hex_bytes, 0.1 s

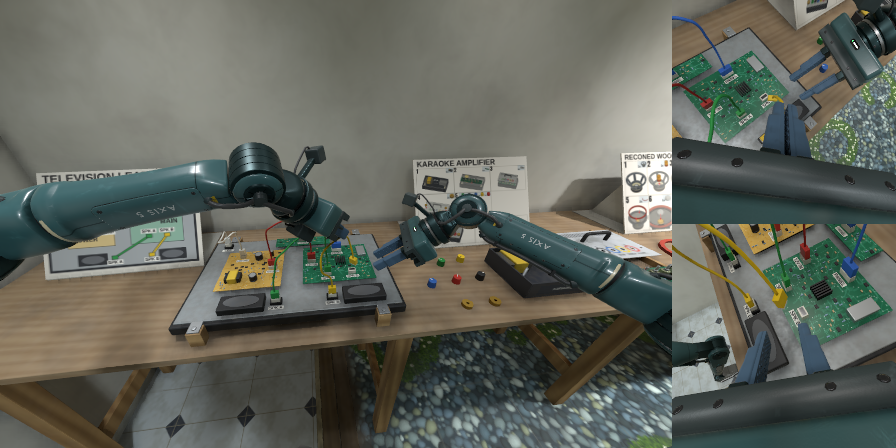R 102 337 412, -75 65 11, 15 1 99, 33. L 8 235 370, 50 70 50, 71 -1 -70, 2. Base. Camera 461, 0 51 86, 100 0 0

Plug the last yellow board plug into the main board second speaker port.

84D80186473B7F4821B38800800800800800800FF8800800800
